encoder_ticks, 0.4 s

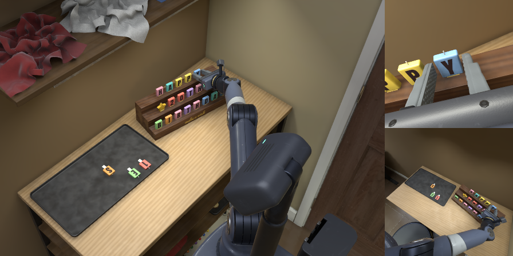R joints 49 83 27 84 35 83, 700 -544 144, 92 -19 -34, -20 -98 0, 37. Torso joints 536. Base. Camera -223 644 1461, 42 -52 -74, -76 -65 4
2607,2991,2359,3003,2448,2992,37,536,0,0,2048

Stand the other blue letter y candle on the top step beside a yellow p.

2650,2889,2491,2983,2529,2884,64,536,0,0,2048
